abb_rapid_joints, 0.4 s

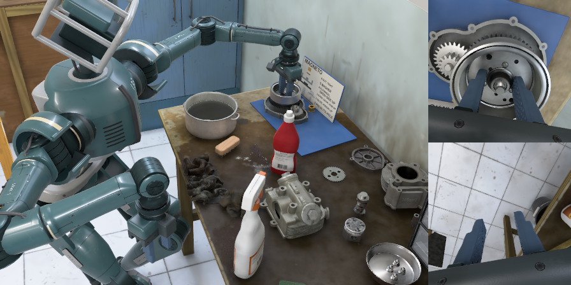R joints 111 69 -93 114 -77 102 -119, 388 -315 178, 1 0 -100, 25 97 0, 40. L joints 94 79 -94 73 91 -90 42, 425 578 72, 0 -1 -100, -74 67 0, 36. Torso joints 254. Base. Camera 762 -902 1001, -30 73 -61, 92 38 0
T_ROB_R: MoveAbsJ [110.5,69.5,-92.5,114.4,-76.9,101.8,-119.2], vmax, fine, tool0;
T_ROB_R: g_MoveTo 39.7;
T_ROB_L: MoveAbsJ [94.2,79.0,-94.0,73.5,91.0,-90.4,42.1], vmax, fine, tool0;
T_ROB_L: g_MoveTo 35.8;
Set_torso [253.7];
Set_base [0.0,0.0,0.0];

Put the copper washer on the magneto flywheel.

T_ROB_L: MoveAbsJ [98.2,78.1,-90.6,70.3,89.4,-97.5,41.9], vmax, fine, tool0;
Set_base [-0.1,0.1,0.0];
